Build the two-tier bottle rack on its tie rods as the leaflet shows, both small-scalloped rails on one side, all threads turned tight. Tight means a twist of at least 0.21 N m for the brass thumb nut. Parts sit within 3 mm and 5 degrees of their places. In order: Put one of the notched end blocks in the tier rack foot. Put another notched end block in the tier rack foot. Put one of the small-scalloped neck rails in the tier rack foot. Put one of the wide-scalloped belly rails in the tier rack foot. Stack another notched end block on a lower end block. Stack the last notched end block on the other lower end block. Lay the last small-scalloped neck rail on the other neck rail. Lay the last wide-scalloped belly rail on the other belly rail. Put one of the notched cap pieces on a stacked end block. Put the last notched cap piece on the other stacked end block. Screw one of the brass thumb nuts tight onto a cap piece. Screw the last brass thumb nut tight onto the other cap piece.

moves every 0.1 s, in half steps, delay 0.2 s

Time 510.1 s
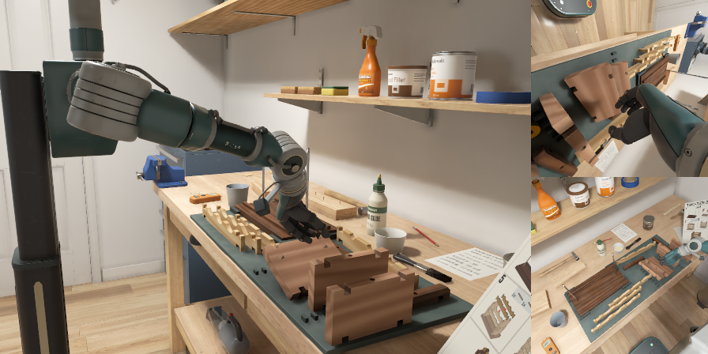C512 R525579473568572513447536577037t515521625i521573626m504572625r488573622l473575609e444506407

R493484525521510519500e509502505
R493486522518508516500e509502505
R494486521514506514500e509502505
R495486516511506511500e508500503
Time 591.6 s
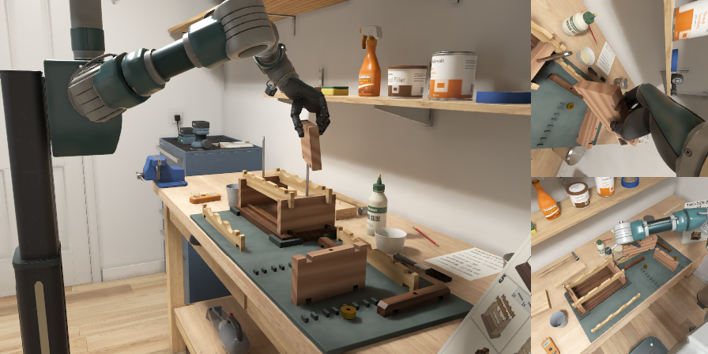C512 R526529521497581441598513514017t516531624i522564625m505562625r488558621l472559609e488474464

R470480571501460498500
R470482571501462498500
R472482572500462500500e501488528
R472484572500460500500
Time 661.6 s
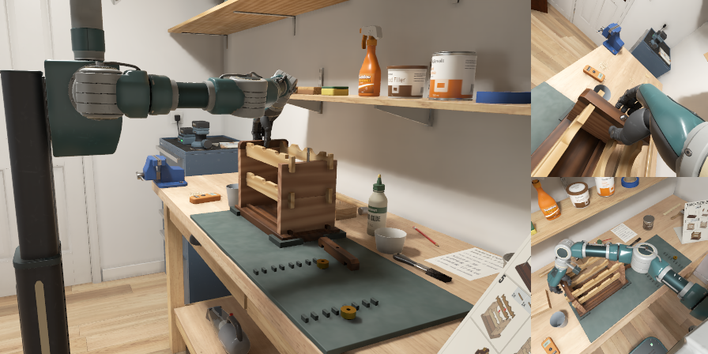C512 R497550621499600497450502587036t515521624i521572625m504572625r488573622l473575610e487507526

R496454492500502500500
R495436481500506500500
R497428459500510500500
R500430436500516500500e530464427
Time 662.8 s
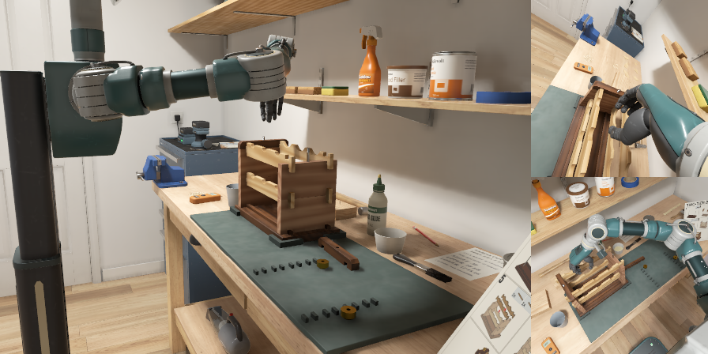C512 R502526587499600499488501599036t515521624i521572625m504572625r488573622l473575610e496494484

R540520404498538499500
R542526408500538500500
R544532412500536500500e473510418
R547538415498536499500
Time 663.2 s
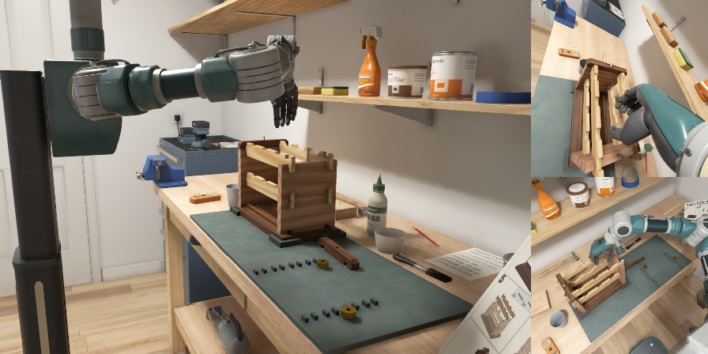C512 R509529565499600499515501599036t515521624i521572625m504572625r488573622l473575610e493495463

R549544419498536499500
R549550422500536500500
R550556427500536500500
R550562433498538499500
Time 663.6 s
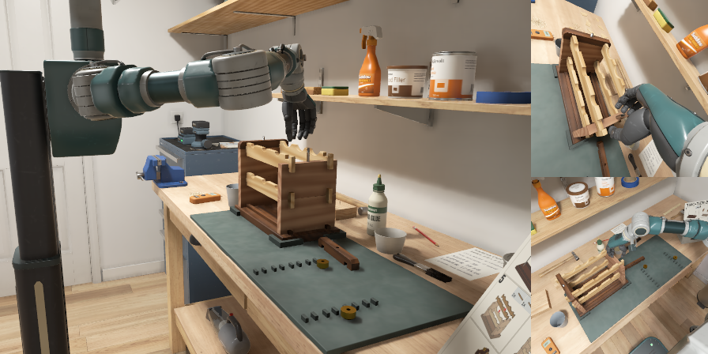C512 R520537547499600499541501591036t515521624i521572625m504572625r488573622l473575610e487498447

R550568440498538499500
R549574444500536500500
R547580450501536498500e490518484
R543586455500536497500
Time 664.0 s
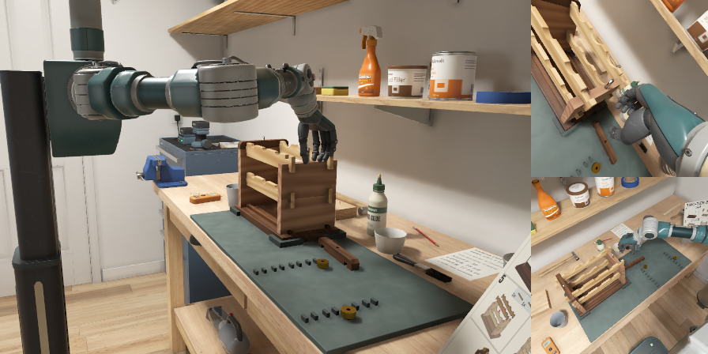C512 R531550532498600499564501577036t515521624i521572625m504572625r488573622l473575610e482503438

R537588463498536499500
R532594469500536500500
R527598478501532498500
R521596483498526499500
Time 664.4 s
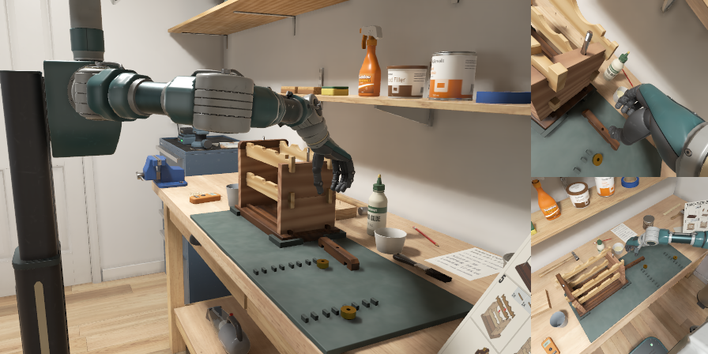C512 R540568522499600500582501557036t515521624i521572625m504572625r488573622l473575610e481508436

R510580490498516499500
R504560495500508497500e504520511
R500542500501504498500e506512512
R500530500
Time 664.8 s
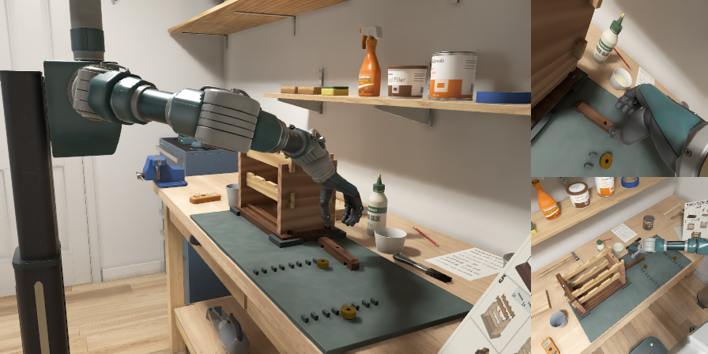C512 R545588518499600500591501541036t515521624i521572625m504572625r488573622l473575610e482516438

R497522500
R497516500498500499500
R499508502
hold
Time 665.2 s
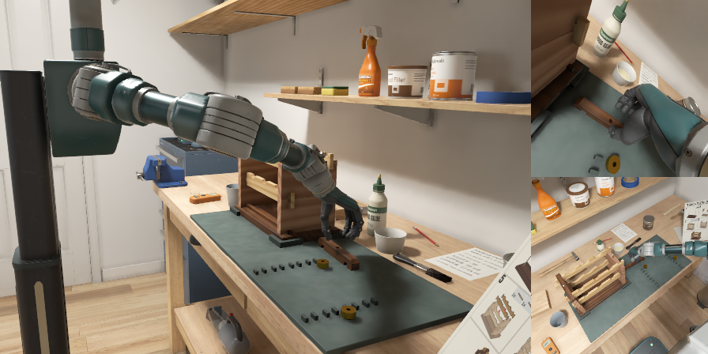C512 R546595517499600500592501539036t515521624i521572625m504572625r488573622l473575610e483518440

hold
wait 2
R497510500500502500500
R496522502
R496530502
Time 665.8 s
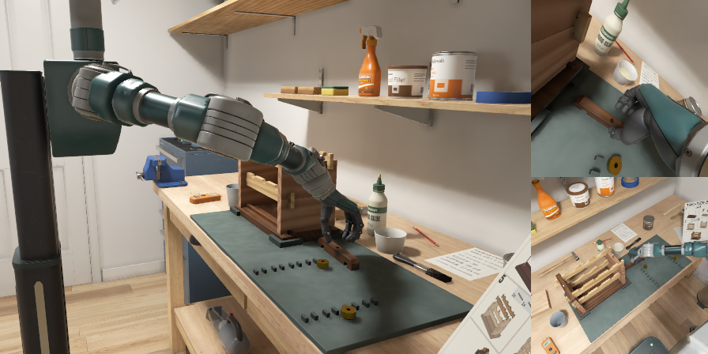C512 R546596517499600500592501539036t515521624i521572625m504572625r488573622l473575610e483518441

R497532500500500500500
R497528500
R496522502
R497510500500500500500
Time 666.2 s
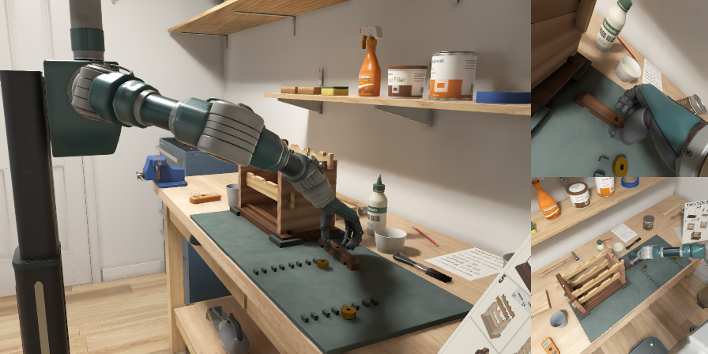C512 R546602517499600500592501538036t515521624i521572625m504572625r488573622l473575610e483521442

hold
R497498500
hold
hold
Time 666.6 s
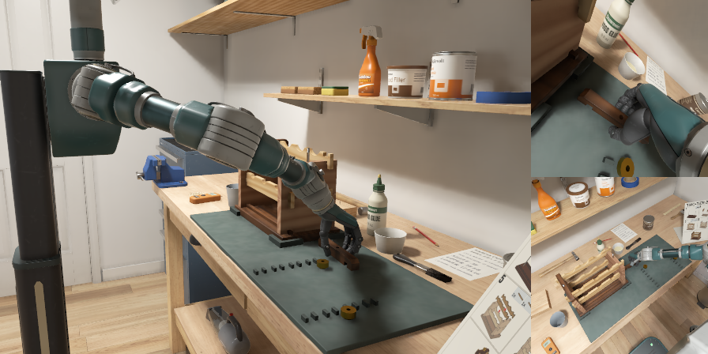C512 R546605517499600500592501538036t515521624i521572625m504572625r488573622l473575610e483523443

hold
R498498503
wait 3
Rt500505500i500496500m500495500r500494499l500497500
hold
Ri500496500m500495500r500494500l500497500
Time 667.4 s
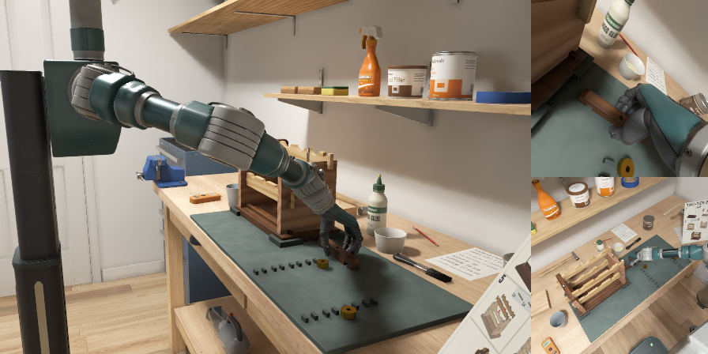C512 R546605518499600500592501538036t515521624i521572625m504572625r488572622l473575610e484523443

Rt500503500i500496500m500495500r500496500l500496500
Rt500503500i500496500m500495500r500495500
Rt500503500i500496500m500495500r500495500l500495500
Rt500504500i500496500m500495500r500495500l500495500
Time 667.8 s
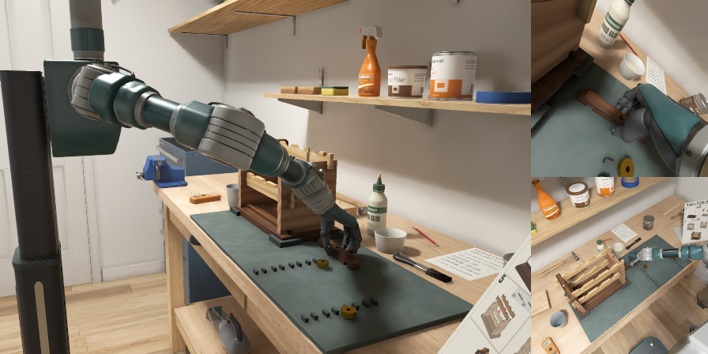C512 R546605518499600500592501538024t515526624i521566625m504564625r488565622l473570610e484523443

Ri500496500m501500500r500495500l500494499
Rt500499500i500496500r500497500l500494499
Rt500503499i500499500m500498499r500499500l500494500
Rt501509498i499498499m500496499r500498499
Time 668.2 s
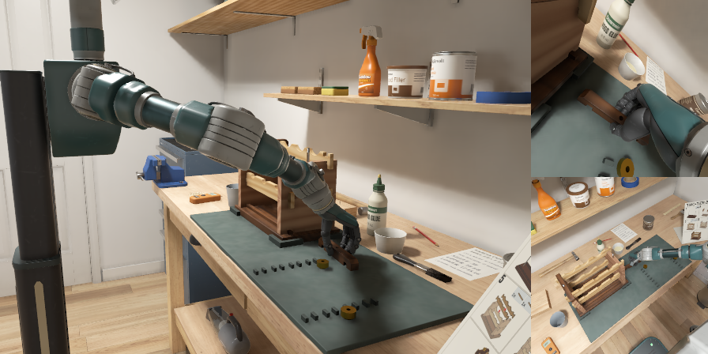C512 R546605518499600500592501538020t515528625i521563625m504562626r487560622l473563609e484523443

Rt501514496i499496498m500495498
R497494500t501514496i500495498
R497484500t501513497i500494499m500495499l500499500
R499462502500496500500t500512497i500493498
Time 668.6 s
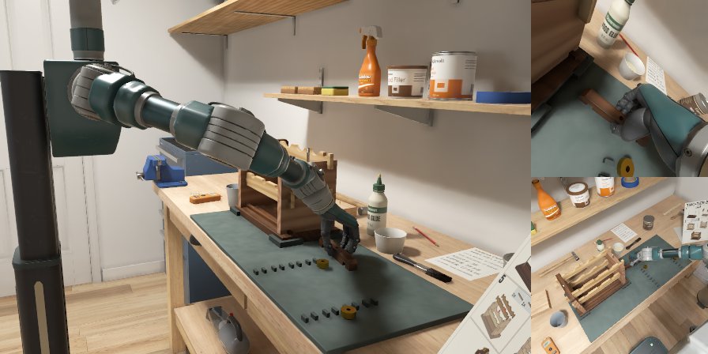C512 R546605517499600500592501538018t515529624i521562625m504561625r487559622l473559609e484523443

R498436503500490500500
R496420505500480500500
R493422505498470499500e495458481
R493428505498464499500
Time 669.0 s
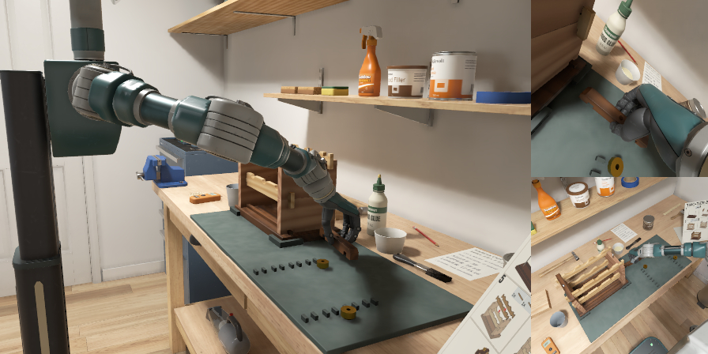C512 R546596518499600500590501543017t516529624i521562625m504560626r487559622l473558609e483520441

R495432506500462500500
R494436508500462500500
R493436509500462500500
R491436511500462500500t498512497m500495498
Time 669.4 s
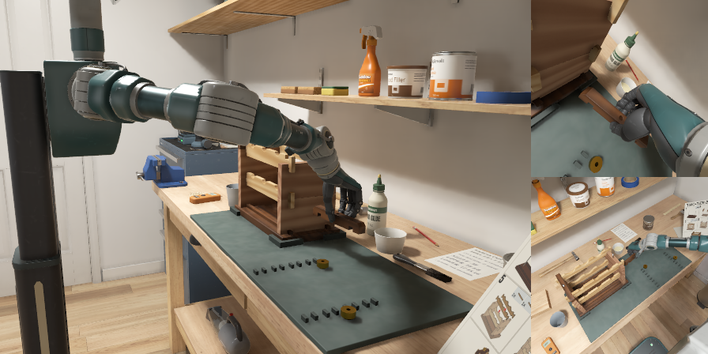C512 R545581519499600499576501565017t516529624i521562625m504560626r487559622l473558609e482512437

R490436513500462500500
R489438514500460500500
R489438517500460500500
R488440519500462500500
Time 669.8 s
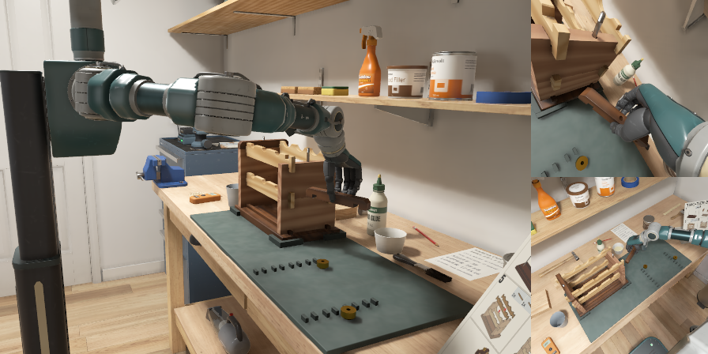C512 R544568521499600499555501583017t515529624i521562625m504560626r487559622l473558609e481508436

R487440520498462499500e514484518
R485440522498462499500
R485442526500462500500
R483446528499462502500
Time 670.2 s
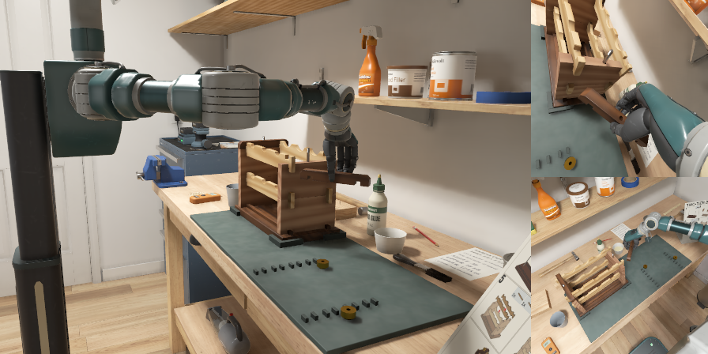C512 R542556525500600499530501595017t515529624i521562625m503560626r487559622l473558609e483506439

R481448531499462502500
R480450535500462500500
R477452538500462500500
R475458541500462500500
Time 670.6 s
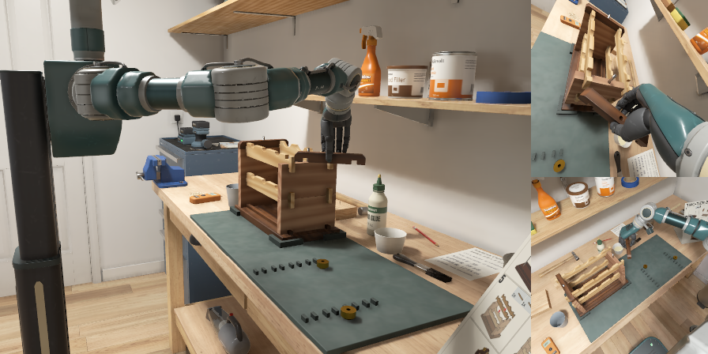C512 R539544531499600499502501600017t515529624i521562625m503560626r487559622l473558609e487503446

R474462546500462500500e522482556
R472468552500462500500
R468474556500462500500
R467490558499466502500
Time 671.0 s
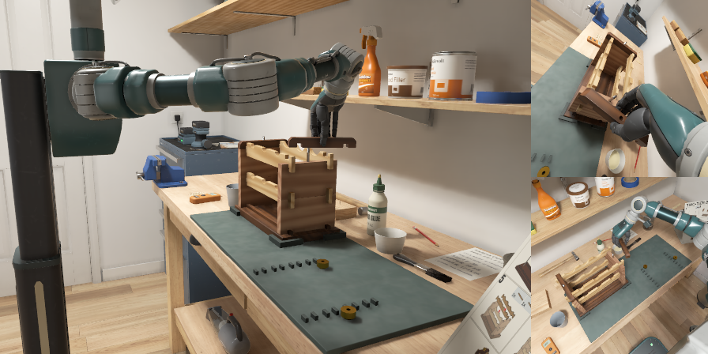C512 R535536540500600499474501597017t515529624i521562625m503560626r487559622l473558609e492501455

R467502558499476502500
R474512546498486499500
R484516523
R492514507500498500500
